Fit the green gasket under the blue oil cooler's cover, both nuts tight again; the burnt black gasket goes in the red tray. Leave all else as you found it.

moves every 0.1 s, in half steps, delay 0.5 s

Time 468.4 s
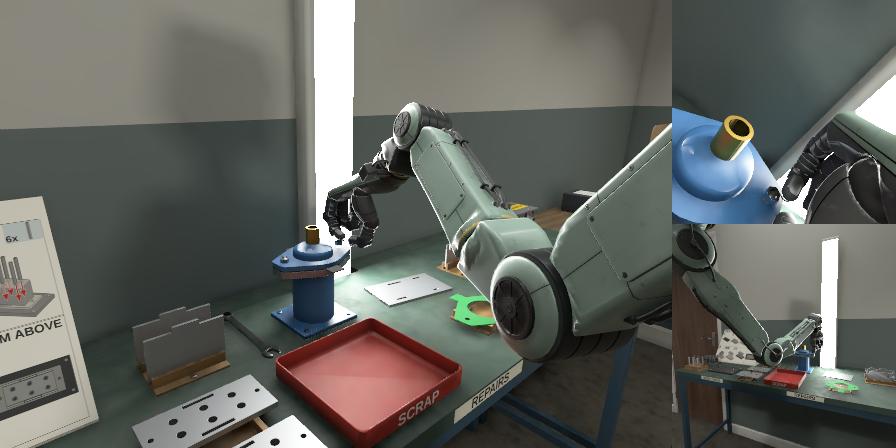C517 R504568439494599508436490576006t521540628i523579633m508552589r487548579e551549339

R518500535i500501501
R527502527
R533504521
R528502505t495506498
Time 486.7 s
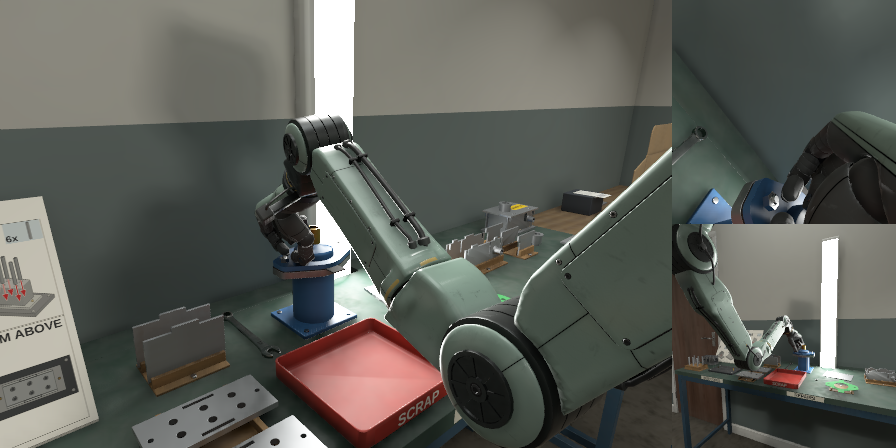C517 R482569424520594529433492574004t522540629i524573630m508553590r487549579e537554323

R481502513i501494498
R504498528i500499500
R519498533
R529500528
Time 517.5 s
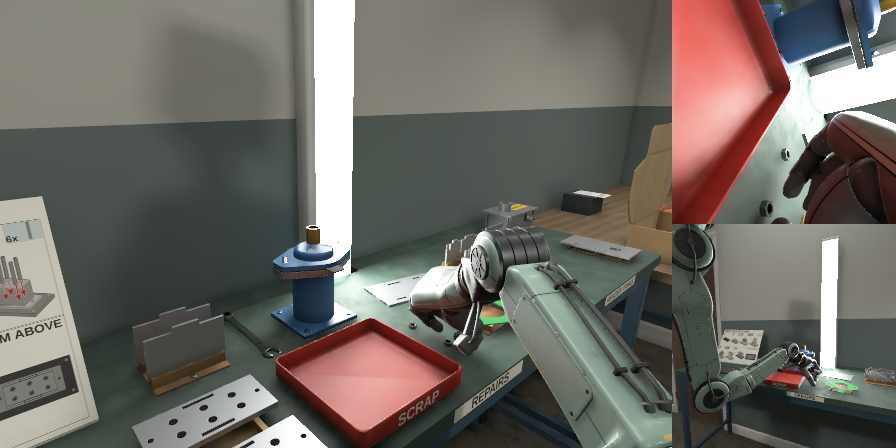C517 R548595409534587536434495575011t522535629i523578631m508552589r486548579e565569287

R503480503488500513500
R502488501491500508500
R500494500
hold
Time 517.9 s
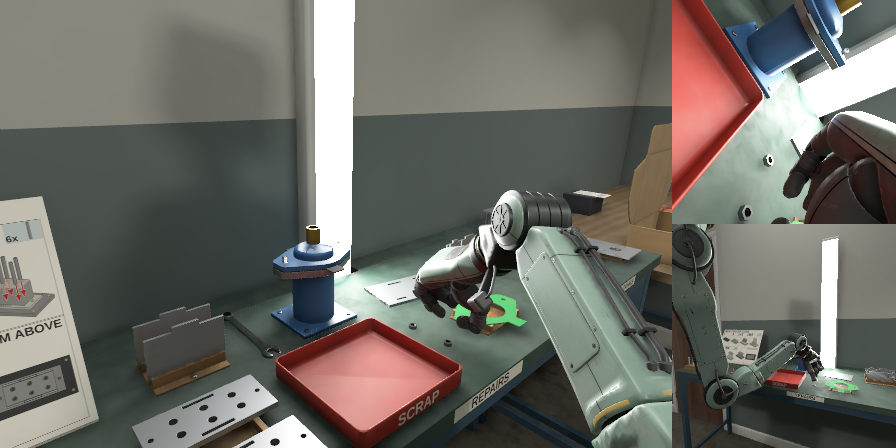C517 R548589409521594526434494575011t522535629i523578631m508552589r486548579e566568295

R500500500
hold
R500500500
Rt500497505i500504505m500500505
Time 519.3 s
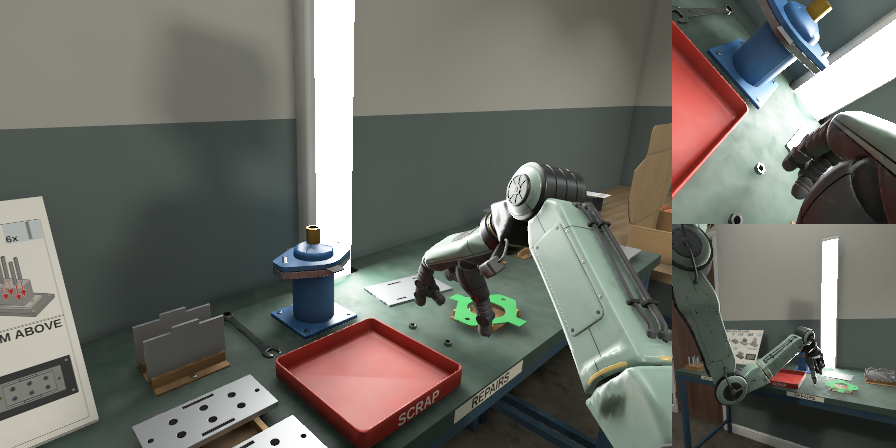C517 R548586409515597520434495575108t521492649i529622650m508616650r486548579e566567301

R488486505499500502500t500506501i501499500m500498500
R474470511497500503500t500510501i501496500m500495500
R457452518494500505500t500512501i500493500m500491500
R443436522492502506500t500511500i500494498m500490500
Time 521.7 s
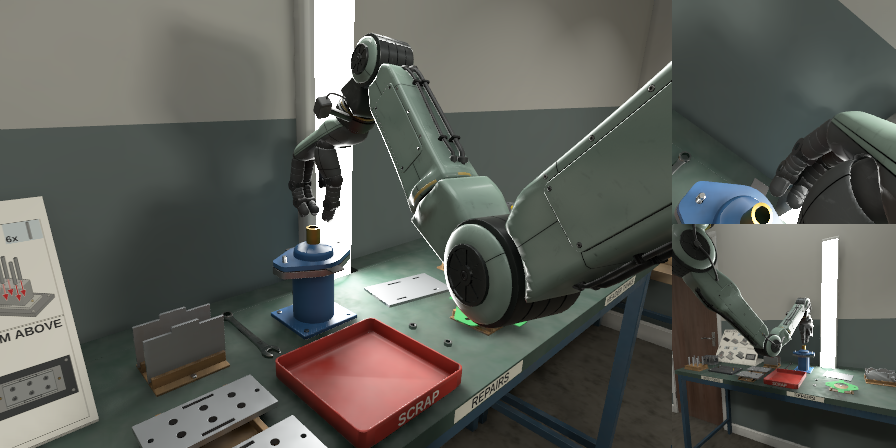C517 R492549430500600500436500577032t520531648i531582650m508582649r487548579e541541345

R492540500
R497536501
R499524502
R502510501
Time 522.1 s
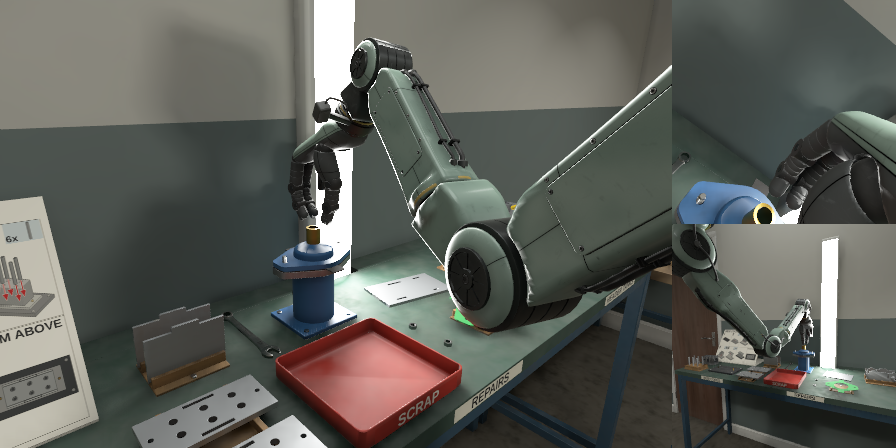C517 R491551430500600500436499577033t520530648i531582650m508582650r487548580e541542343

R501502498
hold
R500500500
Rt500503499m500499500
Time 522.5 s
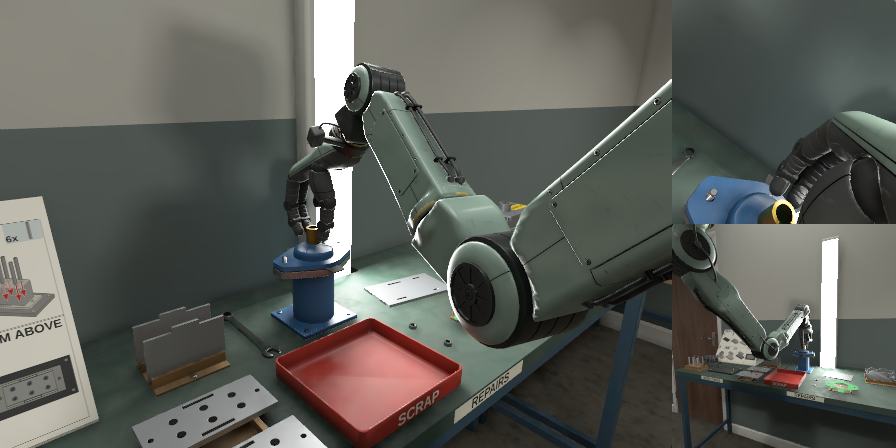C517 R489559430500600500436500577033t520530649i531582650m508583650r487548580e541544341

Rt500507499i500496500m500496500
hold
Rt500504500m500495500
Rt500497500i500496500m500495500
Ri500496500m500495500
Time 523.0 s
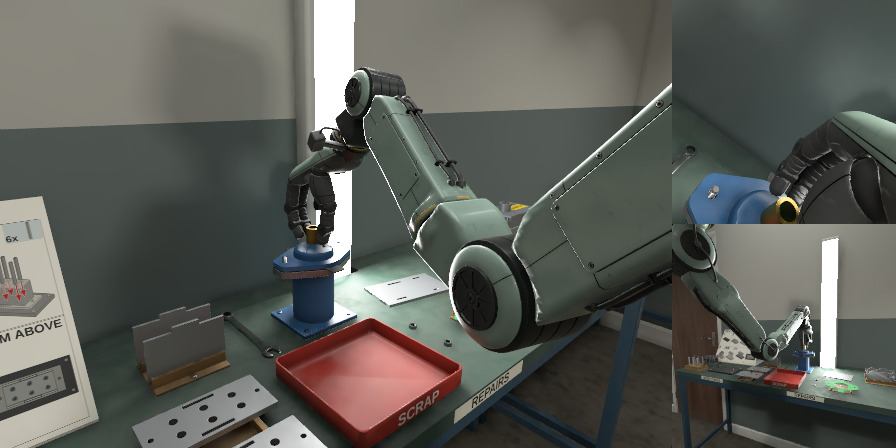C517 R490559430500600500436499577032t520531649i531582650m508582650r487548580e541544341

Rt500497500i500496500m500495500
Ri500496500m500495500
Ri500496500m500495500
Ri500496500m501500500
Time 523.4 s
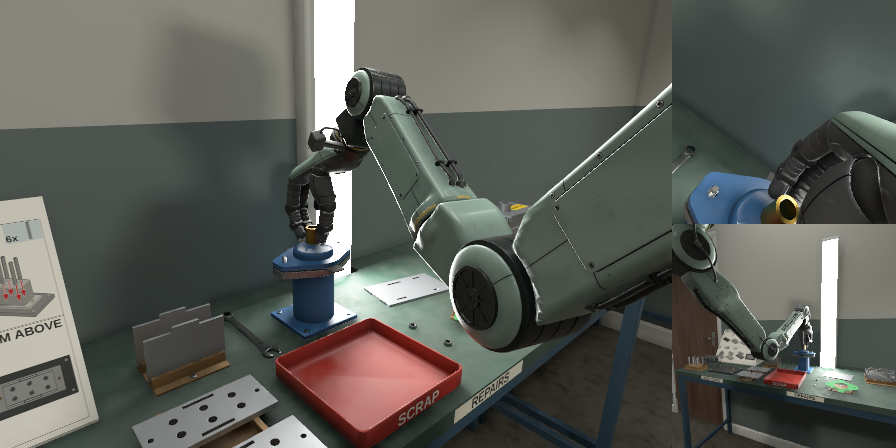C517 R490559430500600500436499577023t520535648i531578650m508577650r487548580e541544341

Ri500496500m500501500
Rt500502500i499500500m500498499
Rt501508498i499497498m499495498r500500498
Rt501516497i499494498m499491497r500500496
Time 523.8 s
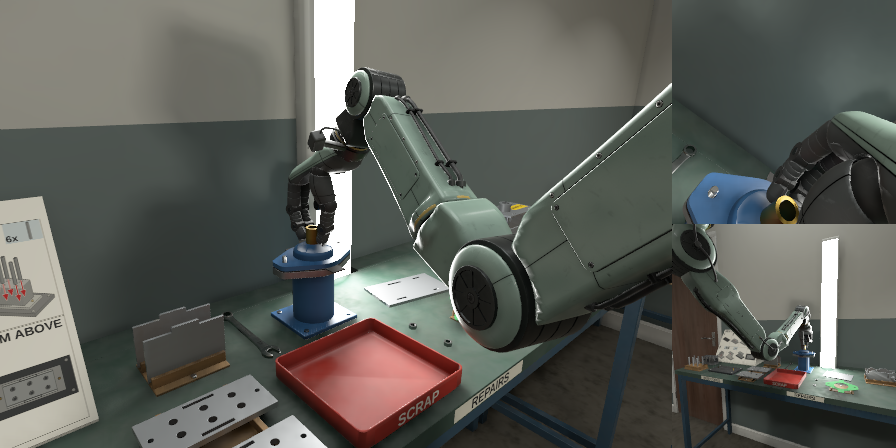C517 R489559430499600501436499577020t519532648i531572650m508571650r487548580e541544341

Rt501514497
Ri499494498r500500496
Ri499493498r500500497
Rr500500497
Rm500493497r500501497
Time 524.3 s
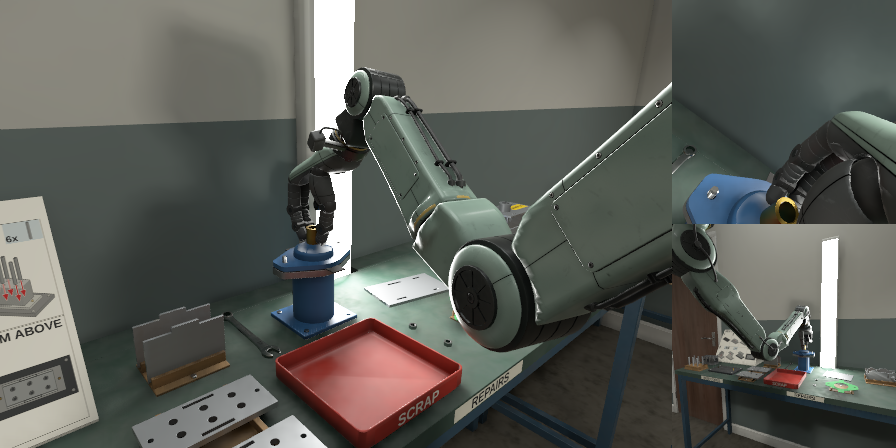C517 R489559430500600500436499577017t520535648i530571649m508570649r487548578e541544341

R500498500
R500488500r500501497
R501476498
R501466498t501515496i498492498m500492497r500501497
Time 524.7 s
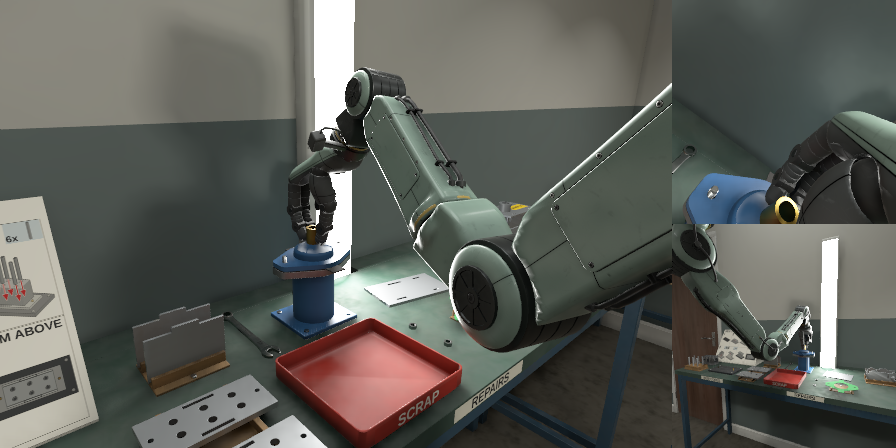C517 R490559430500600500436499577016t520535648i531571650m507569650r487549573e541544341

R503462499t501517495i498491497m500491496
R517460505500502500500t501519494i498490496m500490495r500501498
R540464513500504500500r500501499
R569478520500508500500
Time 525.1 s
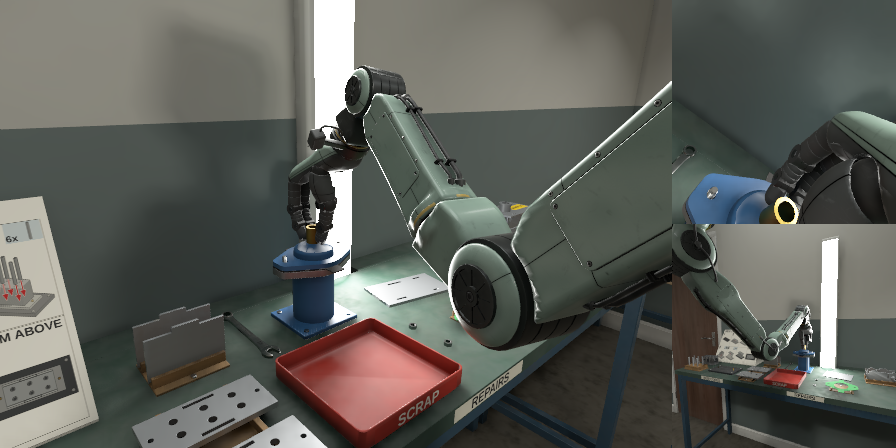C517 R490556430500600500436499577016t520535648i531571650m508569650r487550570e541544341

R593490525500512500500m499491496
R602496528500514500500
R602498528500512500500
R602502528498512499500
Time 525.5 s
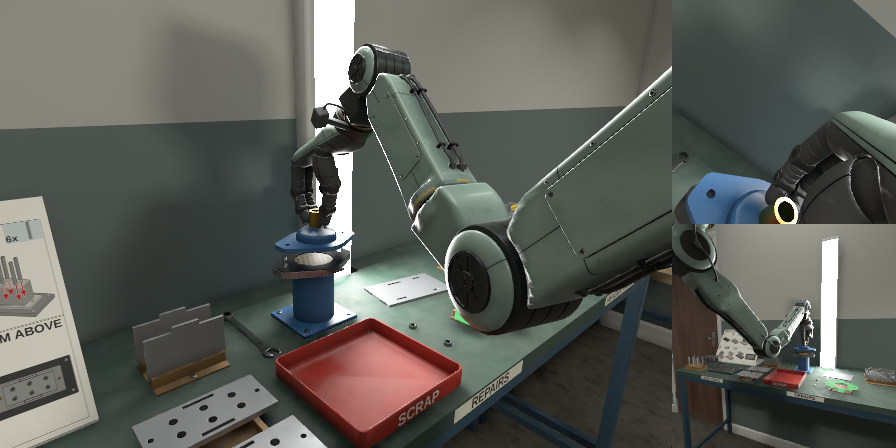C517 R494550431500600501437499578015t520535648i531571650m509569650r487551568e542541344

R602504530498514499500
R600510529501514498500
R600518527501512498500
R599526527500512500500
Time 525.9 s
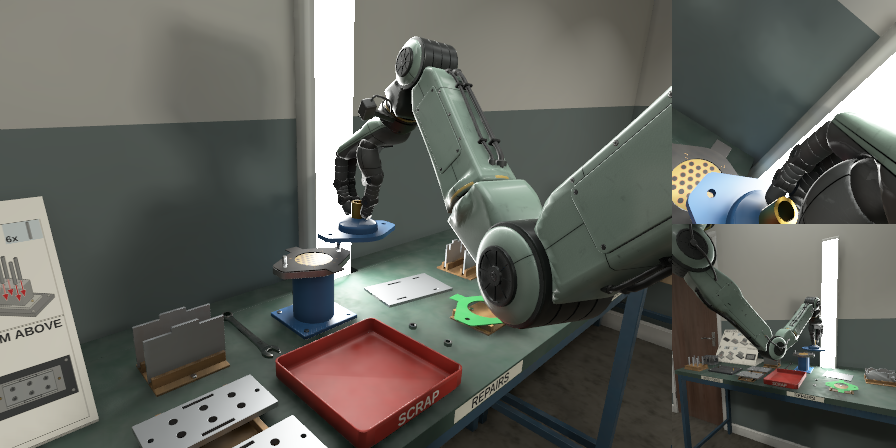C517 R518549438499600501445499584015t520536648i531571650m508569650r487551567e552542346

R596532528500514500500
R594536527501514498500
R592540527503512499500
R593540525502512501500
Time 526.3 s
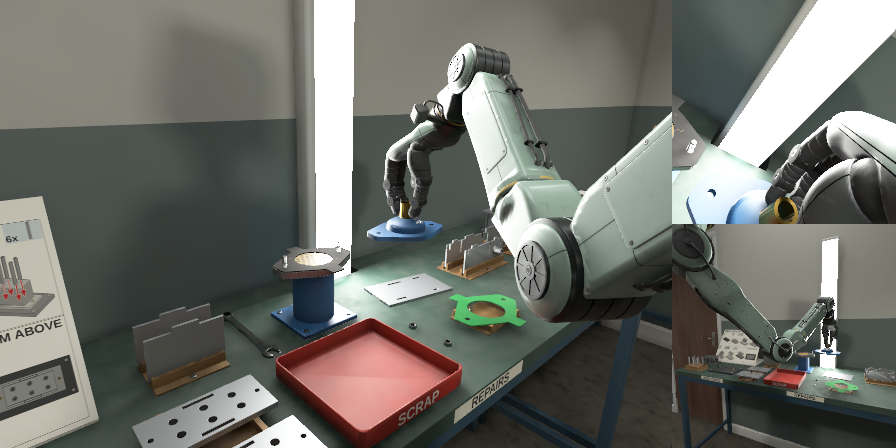C517 R538552444500600500453500588015t520536648i531571650m508569650r487551567e562542348

R593540525500514500500
R592540527501514498500
R592542527503514499500
R592542527503512499500
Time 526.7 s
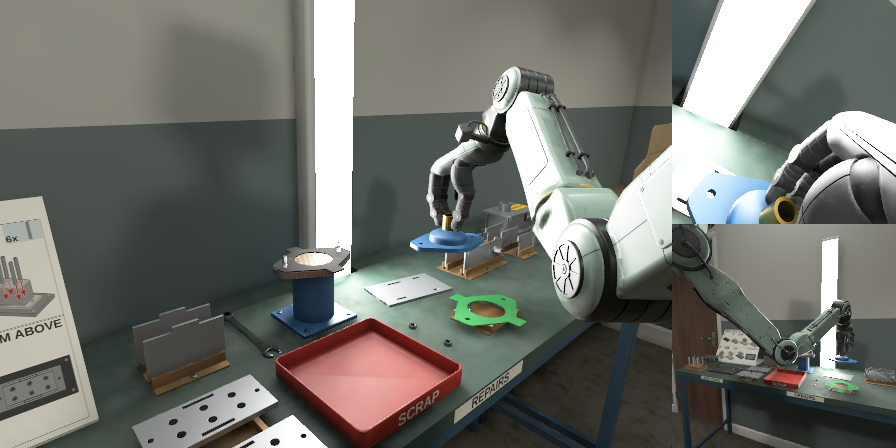C517 R562562451499600500463500593015t520536648i531571650m508569650r487551567e571543347

R590540526501512498500
R586538525501512498500
R575540521502512501500
R550542516503508499500
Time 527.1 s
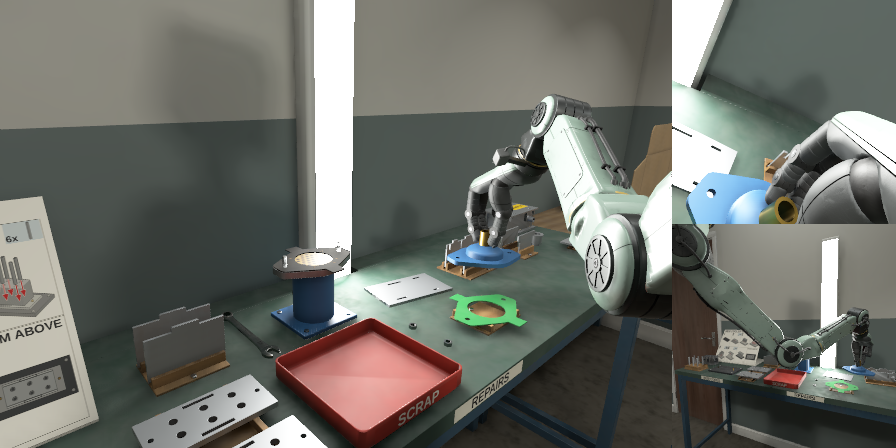C517 R583572457499600500473500596015t520536648i531571650m508569650r487551567e579541348

R525540508
R508528502503502499500
R500518500
R498508499
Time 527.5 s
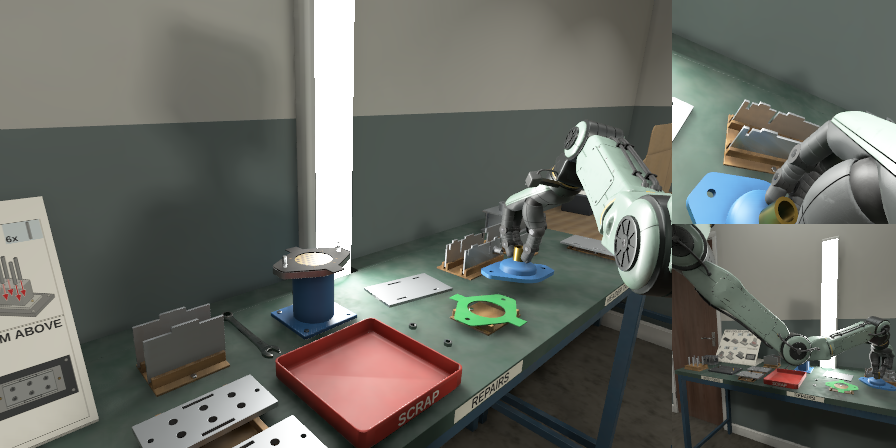C517 R601582462499600500481500598015t520536648i531571650m508569650r487551567e587536351

hold
hold
R500498500
hold
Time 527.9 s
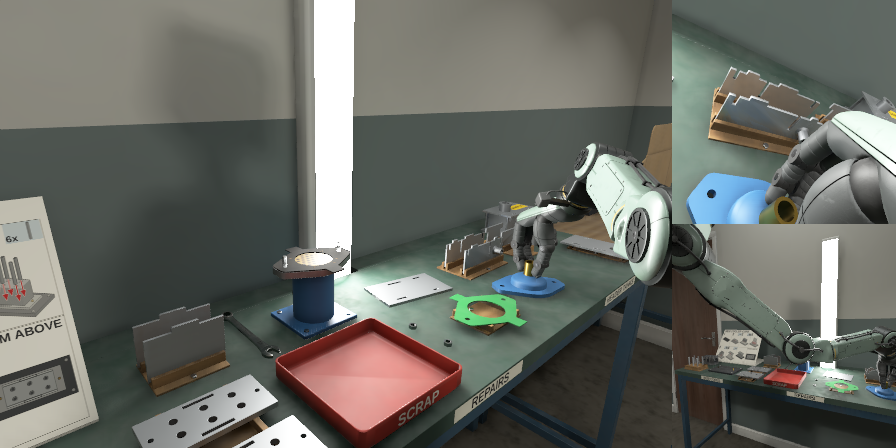C517 R603588463500600501483499598015t520536648i531571650m508569650r487551567e589536351

hold
hold
R500500500t500511497i499494498m500494497
Rt500502500i500499500m500499500
Rt500499500i500501500m500501500
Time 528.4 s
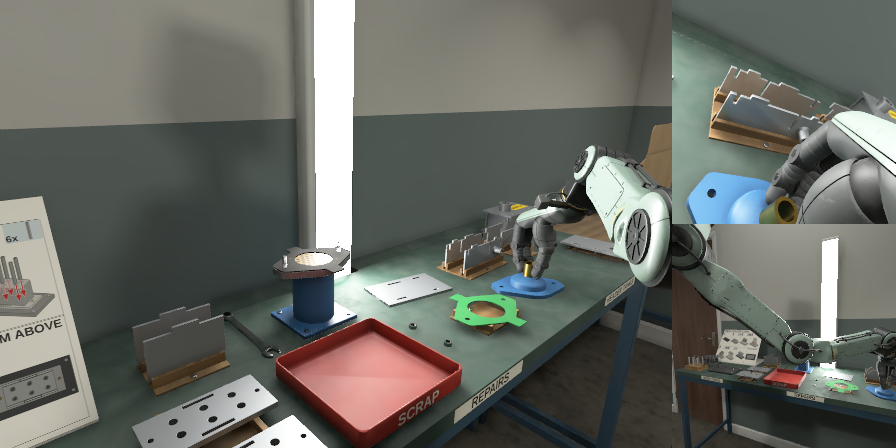C517 R603588463500600501482499598015t520535648i531571650m508569650r487551567e589536351

hold
Ri500501500m500501500
Rt500499500i500501500m500501500
Rt500496500i500504500m500504500
Rt500492500i500510500m500512500r500498505
Rt500494500r500499506
Rt500498500r500499506
R500500500t500502500r500499507
Rt500503500
R500496500r500499504
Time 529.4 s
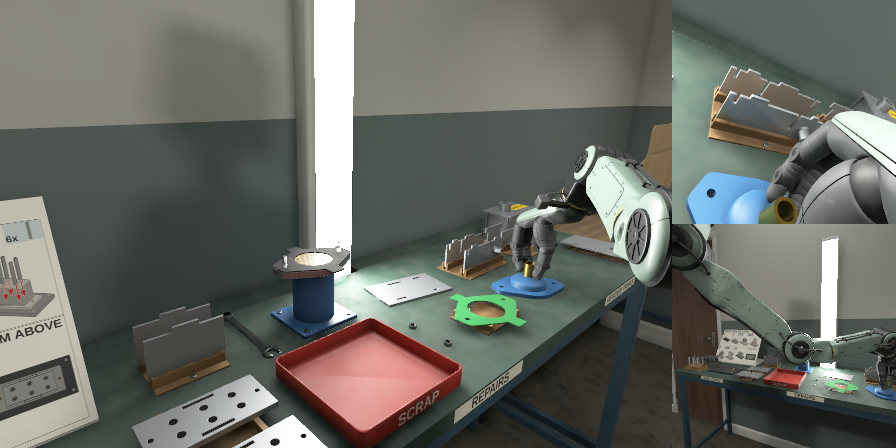C517 R603588463500600501482499598027t519530649i531577650m508575650r487551569e589536351

R498486499
R498472499r500500501
R500460500r500500501
R500458500
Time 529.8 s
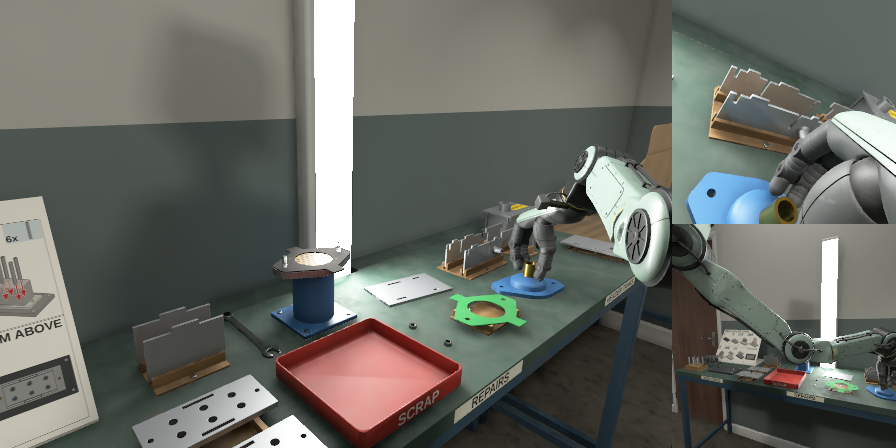C517 R603588463500600501482499598035t520528649i531583650m508583650r487549578e589536351

R500466500
R500480500
R500492500
hold
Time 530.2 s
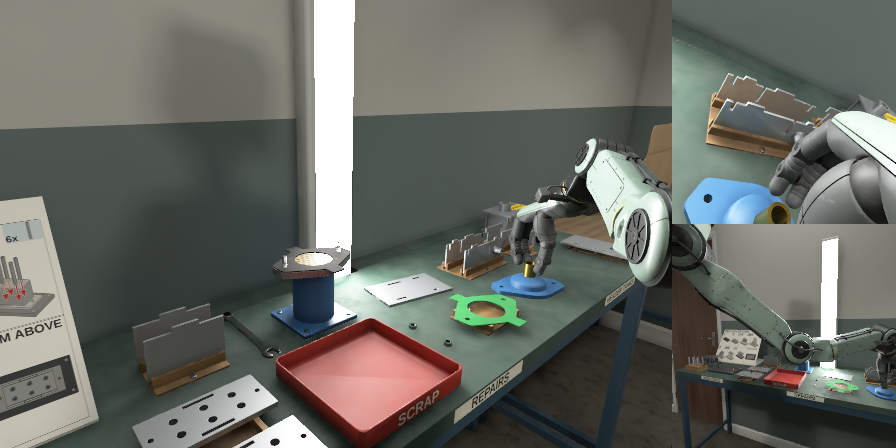C517 R603583463500600501482499598034t520529648i531583650m508583650r487549579e589536351

hold
Ri500501500
Rt500493502i499510502m499492495
Rt499478503i496521503m498476477
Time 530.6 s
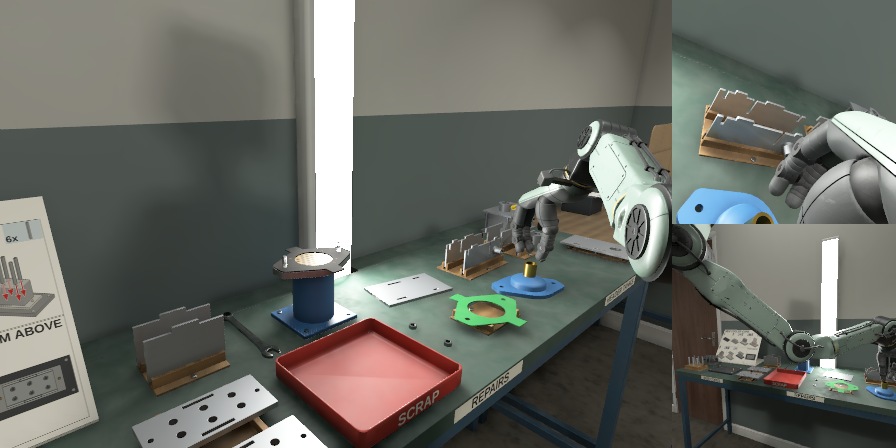C517 R603578463500600501482499598034t520529648i531583650m508583650r487548580e589535352

Rt500469501i492534500m499471457
Rt501470498i492531497m501482455
Rt501477496i493520495m501495466
Rm501500483
Rm500499492
hold
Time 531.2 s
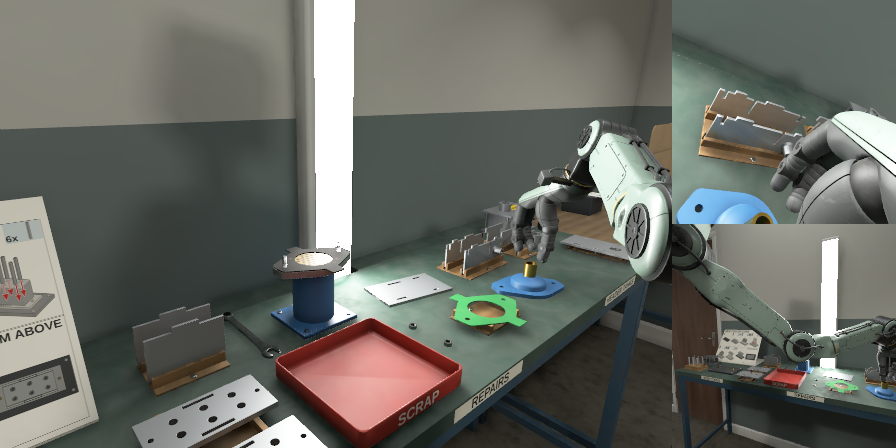C517 R603578463500600501482499598047t519515651i529599653m506565635r487548580e589535352

R493498496500498500500t500502501i499497501
R480492490500496500500t500506501i499494500
R459486483500494500500t499509501i499491500
R437482474500492500500t500511501i500492499
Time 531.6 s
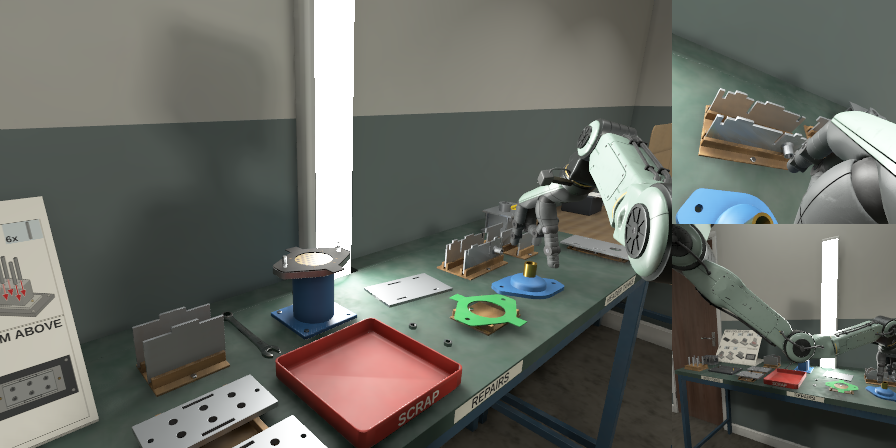C517 R603578463500600501482499598081t520487648i520622650m508553591r487548580e589535352

R420478467502490501500t500509500
R413474464501488503500t500506499i500496499
R411472464499486502500t500505499i500493500
R411474464499486502500t500507500i500490496
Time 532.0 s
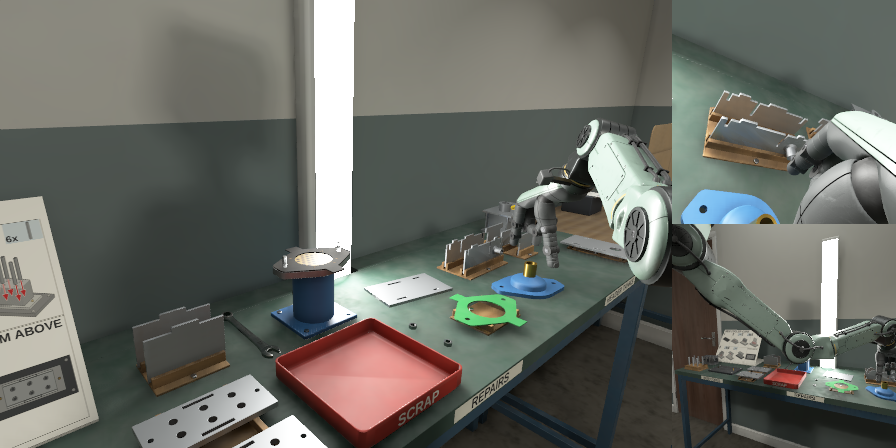C517 R598576461500600501480499598072t520491648i519614652m507552590r487548580e587537350

R411474464499486502500t500509500i500489490
R411472464502486501500t500509495i502490485
R411472464502486501500t500510488i502491485
R411474464499486502500t501510484i501497492
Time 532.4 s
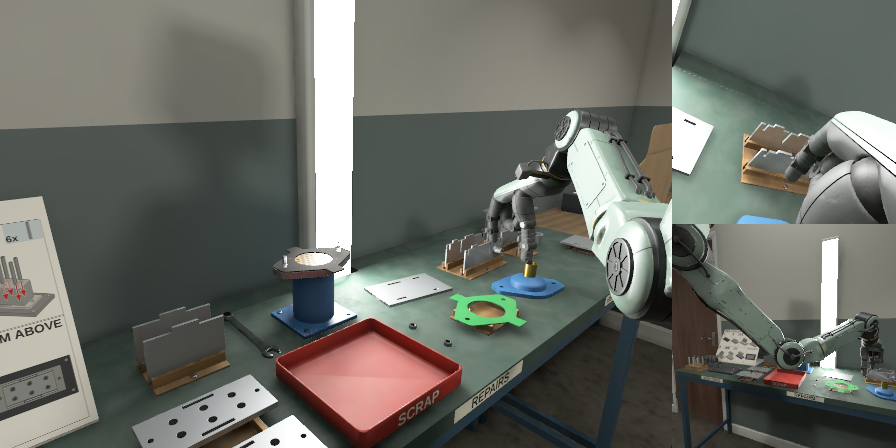C517 R582571454499600503473497596059t520502649i519608650m507552590r487548580e579544345

R411474462499488502500t502508485i501497496
R411474464499488502500i500498499
R411474464499486502500t501504496
R411476464499486502500t500501499
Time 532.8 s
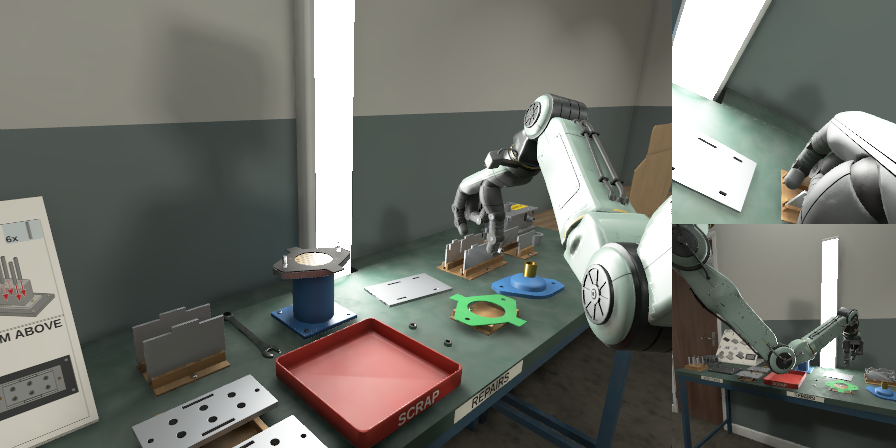C517 R562566446499600504463496593040t520513647i521592637m507552590r487548580e571548341

R411482464501486503500t500504499i501496499m500500498r500500498
R409490463501486503500t500500499i500499500m501500500r499500500
R409500461501486503500t500499500i500499499r500500501
R411512464502486501500t501500500i499502500m500500501r500500501
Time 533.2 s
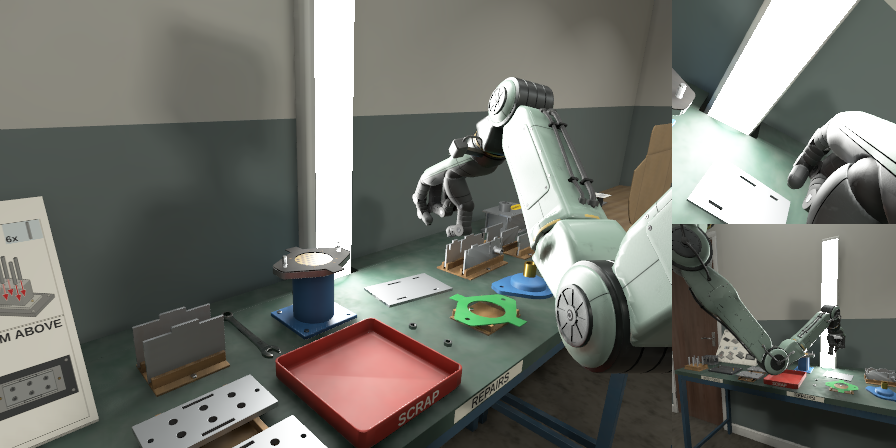C517 R542560438498600504454495589028t522523630i522588631m507552590r487548580e564550338

R418522466500488500500t500501500i500501500
R430526470499490502500
R445524476501492503500
R463518484501494503500
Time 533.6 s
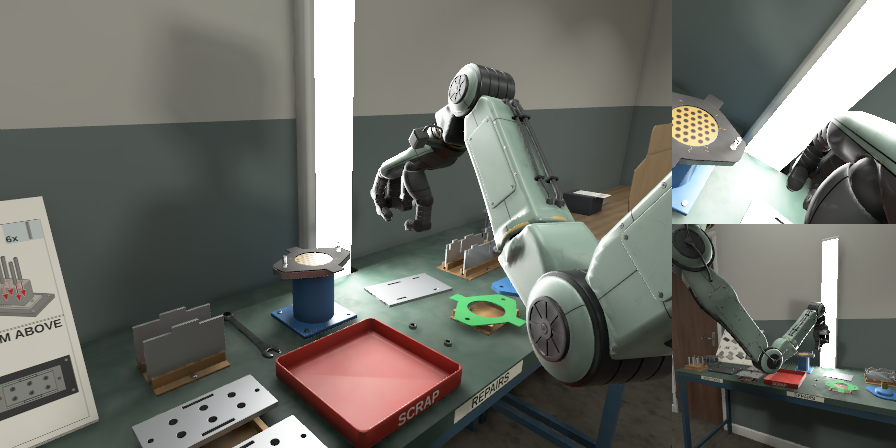C517 R522556430497600505445494583025t522525628i522585630m508552589r486548579e556552335

R478512491499496502500
hold
R498500499
hold
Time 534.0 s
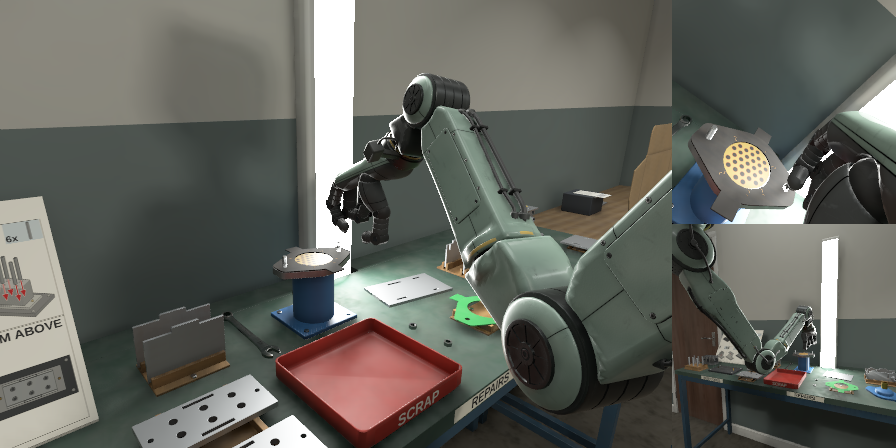C517 R503562422496600506437493578025t522526629i522587630m508552590r486548580e551554330

hold
R496512501
R489524501
R487534500501498498500
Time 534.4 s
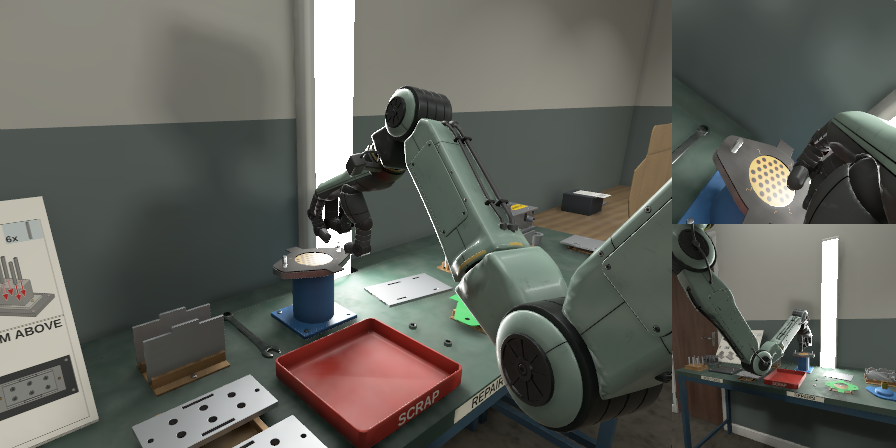C517 R500563421495600506436492576025t522526629i522587630m508552590r486548580e550555329

R492540500
R496534499500500500500
R498522499
R500510500
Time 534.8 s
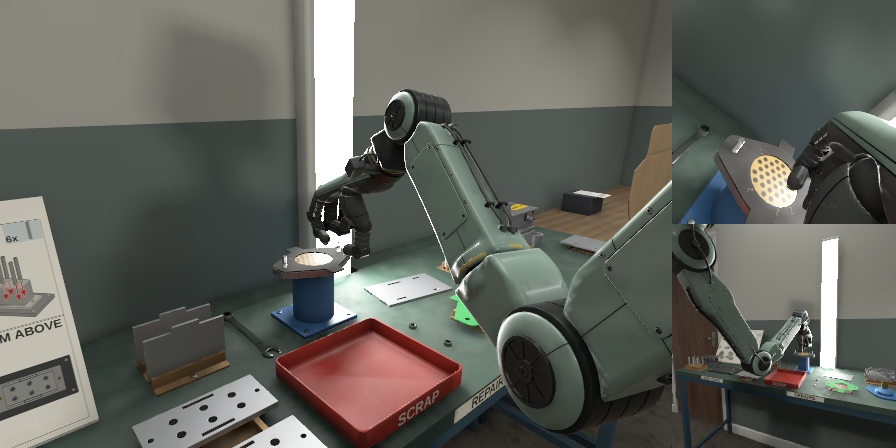C517 R499566421495600506436492576025t522526629i522587630m508552590r486548580e550555328

hold
hold
Rt500503500i500497500
Rt500505500i500496501
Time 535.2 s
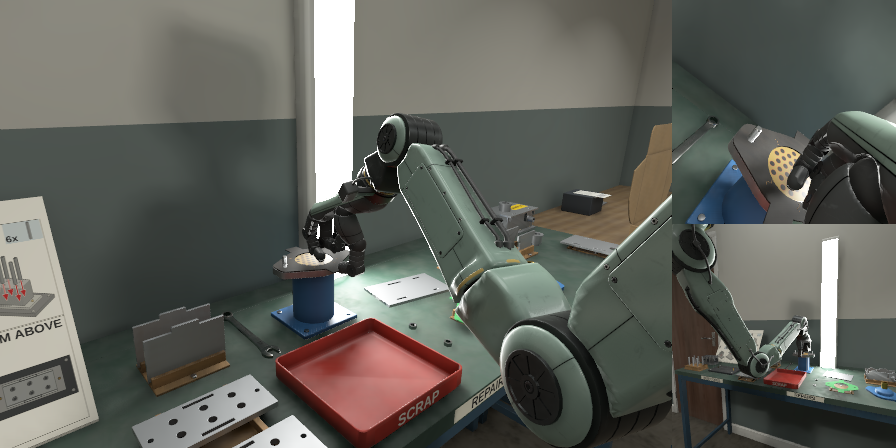C517 R498573421496600506435493576025t522526629i522587630m508552590r486548580e550557325

Ri500496501
Rt500502500i500496501
Rt500498500i500495500
Ri501495500
Ri500495500
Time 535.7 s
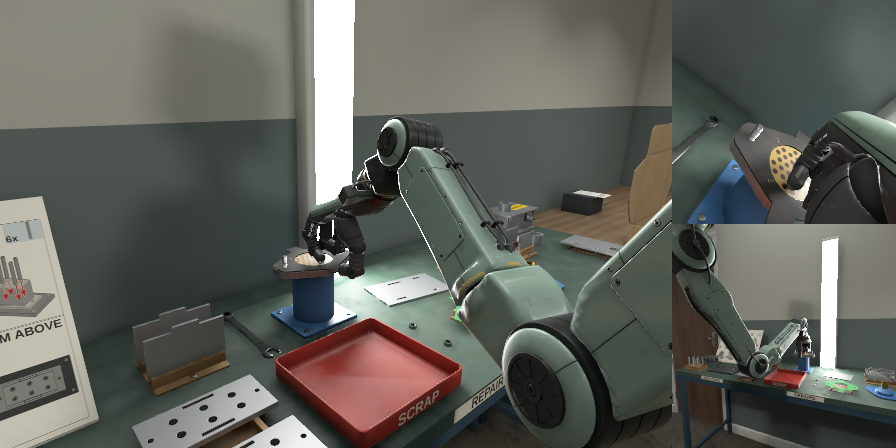C517 R498573421495600506435492576021t522528629i523585630m508552590r486548580e550557325

Rt500502500i500499500
Rt501506499i501497499m500500497r500500497
Rt501509497i501495497m500500496r500500496
Ri501493497
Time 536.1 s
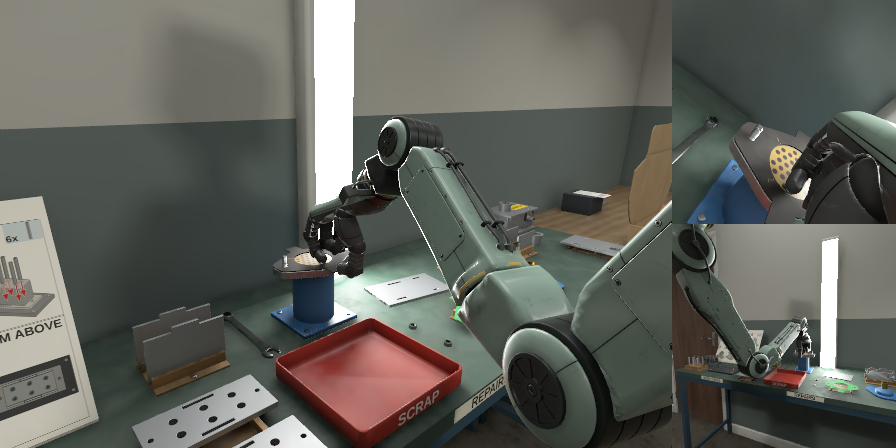C517 R498573421495600506435492576019t522527629i523580630m508552590r486548580e550557325

Rt500505499i500494498m500500496r500500497
Rt500501500i500497499m500500496r500500497
Rm500500496r500501497
hold
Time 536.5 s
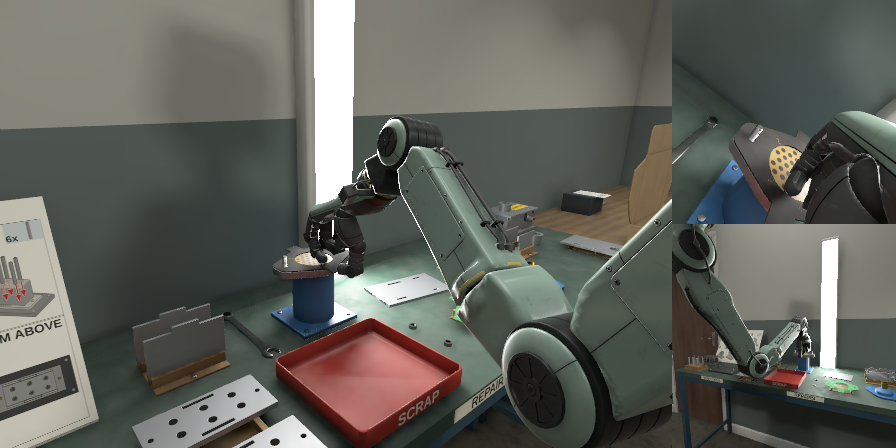C517 R498573421495600506435492576018t522529629i523580630m508552588r486549578e550557325

hold
R499494502
R499486502
R502478501t500501499m500500501r500500501
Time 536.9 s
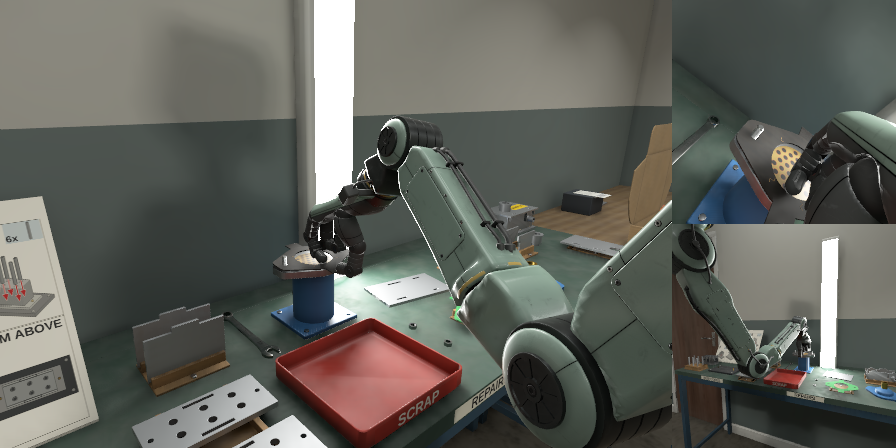C517 R498573421495600506435492576017t522530629i523580630m508552583r486549574e550557325

R503474499
R501470498
R502470492500504500500
R508476467500512500500
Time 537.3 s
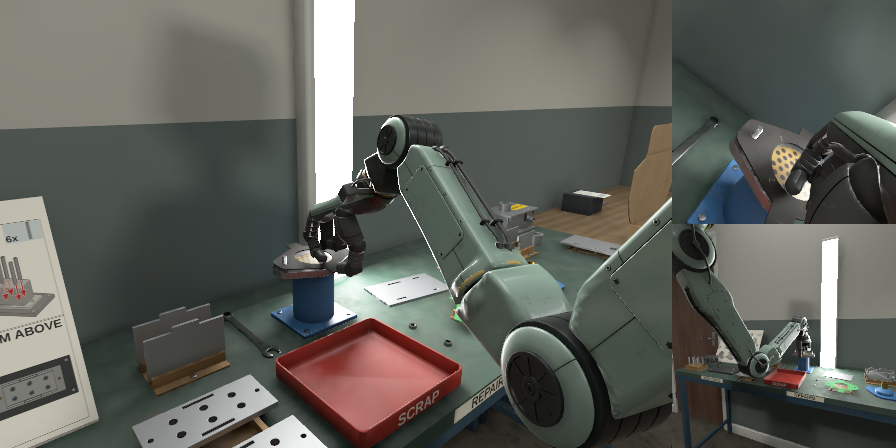C517 R498571421496600506435493576017t522530629i523580630m508552581r486549573e550556326

R515484440500520500500t500503499i500496499
R520492416500528500500t500504500i500497500r500500499
R523498407498532499500t500500501i500501502m500500507r500499506
R515502440498520499500t500502501i500499502
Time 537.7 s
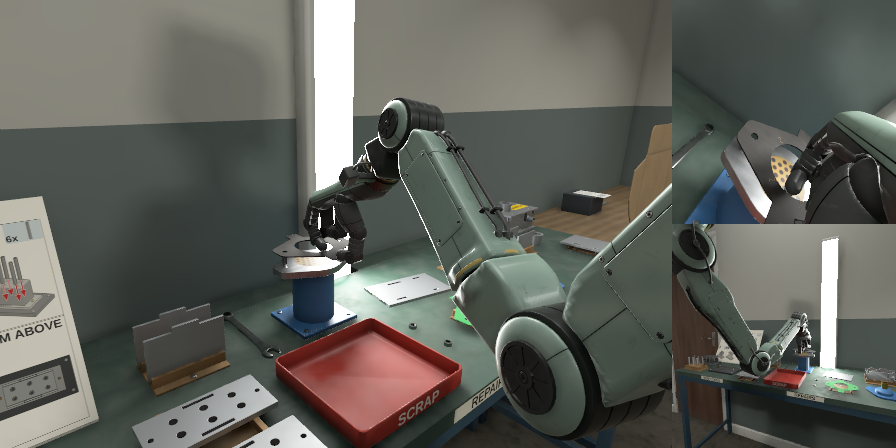C517 R499565419496600506437492578015t522531628i523578629m508552582r486550574e549555328

R504502480t500504501i501496501
hold
Rt500504500i501495500m500500501
Rt500503500i500495500
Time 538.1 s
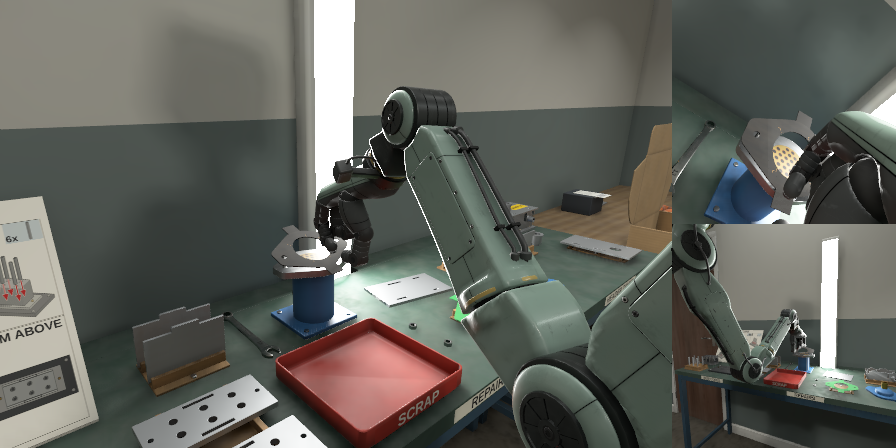C517 R503563401496600507454492589012t522533628i524576630m508552586r487549576e551562314

Rt500503500i500495500
Rt500503500i500495500
Rt500504500i501495500
Rt500504500i501495500
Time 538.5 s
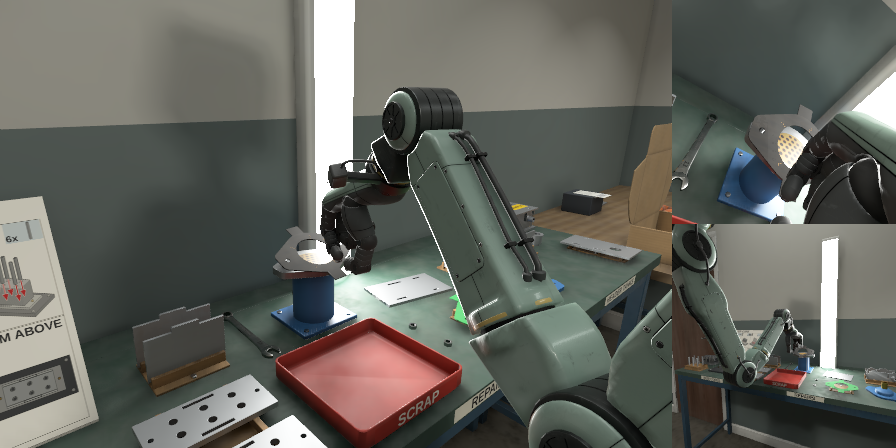C517 R503563401497600507455493589005t523538629i525571631m508552589r486549579e551563312

Rt499505500
Rt500505500
Rt500505500
Rt500505499
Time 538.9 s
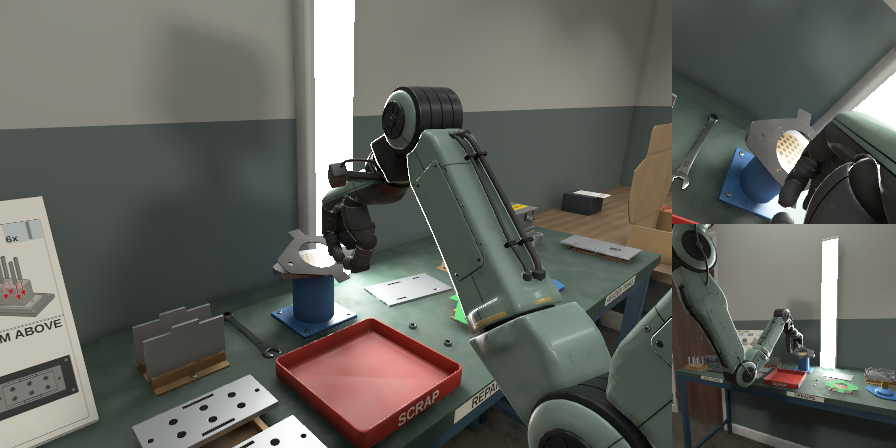C517 R503563401497600507455493589000t523541629i525566631m508552589r486549579e551563312

Rt500502498i500497498m500500499r500500499
Rt500502498i500497498m500500497r500500497
Rm500500496r500500496
Rm500500496
